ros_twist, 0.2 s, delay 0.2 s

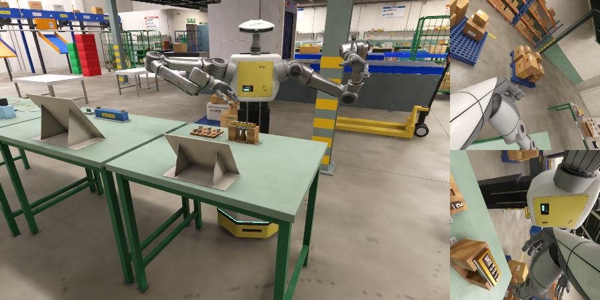R 397 -124 215, 31 70 -65, -91 41 0, 69, tips 12 8 134, 26 94 135, 7 94 135, -11 43 71. L 461 456 387, 78 -59 -21, -47 -77 42, 104, tips 9 10 133, 25 -112 135, 6 -113 135, -11 -113 131. Base. Camera 1832 -49 540, -92 -8 -39, -8 100 -2

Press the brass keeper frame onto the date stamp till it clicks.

finished: true
